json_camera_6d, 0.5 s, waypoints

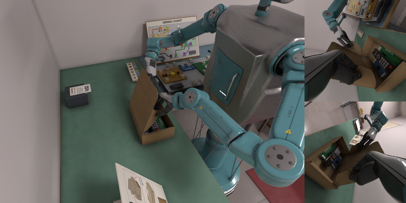R -46 -81 914, -49 78 38, 23 54 -81, 0, tips 16 38 124, 22 49 125, 5 54 123. L 15 48 773, -55 67 50, 36 73 -58, 0, tips 17 -36 123, 20 -49 125, 5 -50 122. Base. Camera 728, 1 -74 -67
{"right": {"position": [-0.046, -0.081, 0.914], "rotation": [0.838, 0.312, 0.447, 0.230, 0.542, -0.809], "gripper": 0.000, "thumb": [0.016, 0.038, 0.124], "index": [0.022, 0.049, 0.125], "middle": [0.005, 0.054, 0.123]}, "left": {"position": [0.015, 0.048, 0.773], "rotation": [0.751, 0.139, 0.646, 0.363, 0.730, -0.579], "gripper": 0.000, "thumb": [0.017, -0.036, 0.123], "index": [0.020, -0.049, 0.125], "middle": [0.005, -0.050, 0.122]}, "base": [0.000, 0.000, 0.000]}

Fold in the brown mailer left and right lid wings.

{"right": {"position": [-0.015, -0.060, 0.949], "rotation": [0.586, 0.557, 0.588, 0.298, 0.527, -0.796], "gripper": 0.000, "thumb": [0.020, 0.061, 0.114], "index": [0.019, 0.030, 0.116], "middle": [0.005, 0.053, 0.122]}, "left": {"position": [0.047, 0.070, 0.807], "rotation": [0.506, 0.404, 0.762, 0.299, 0.746, -0.595], "gripper": 0.000, "thumb": [0.017, -0.057, 0.115], "index": [0.019, -0.032, 0.116], "middle": [0.005, -0.050, 0.122]}, "base": [0.000, 0.000, 0.000]}
